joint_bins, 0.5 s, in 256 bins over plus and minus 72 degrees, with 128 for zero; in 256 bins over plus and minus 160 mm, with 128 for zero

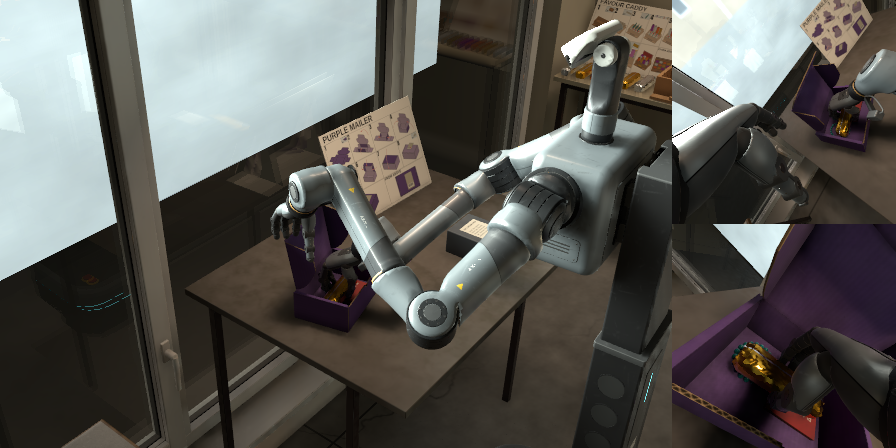R joints 58 4 -85 59 21 -55 81, 592 156 40, 1 0 -100, 98 20 1, 40, tips 17 16 123, 26 72 124, 6 73 125, -15 73 121. L joints 10 60 9 116 72 -83 -3, 534 369 319, -2 1 -100, -88 47 2, 93, tips 16 8 123, 29 -102 125, 6 -101 125, -17 -101 121. Torso joints 750. Camera -403 1477 1263, 51 -68 -53, -80 -60 0

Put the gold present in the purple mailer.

128 128 128 128 128 128 128 154 127 108 130 130 144 130 128 141 129 127 138 129 128 128 128 128 128 128 128 247 128 128 128 128 128 128 128 128 128 128 128 128 128
